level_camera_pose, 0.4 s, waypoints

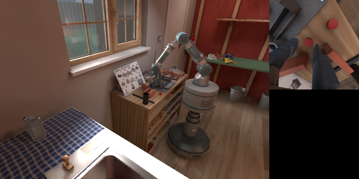R 216 769 1434, -1 100 0, -12 0 -99, 48. Base. Camera 822, 0 48 88, 100 -1 0
R554692609499600500488500401048 B500500500

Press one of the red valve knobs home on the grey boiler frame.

R555701610500600500488500401048
